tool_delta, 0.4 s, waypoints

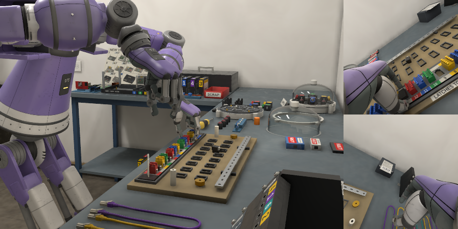R -17 166 805, 0 100 -1, 82 -1 -57, 19, tips 15 23 124, 15 70 125, 7 44 74, -10 40 66. L 55 344 1244, 2 100 -4, -94 3 34, 17, tips 15 -25 124, 15 -69 125, 7 -44 67, -10 -42 59. Base. Camera 384, 0 21 98, 100 0 0

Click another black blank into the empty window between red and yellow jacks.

R500500500t500500500i500500500m500500500r500500499 L500488487495500499502t500501500i500499500m500500505r500501506 B500500500
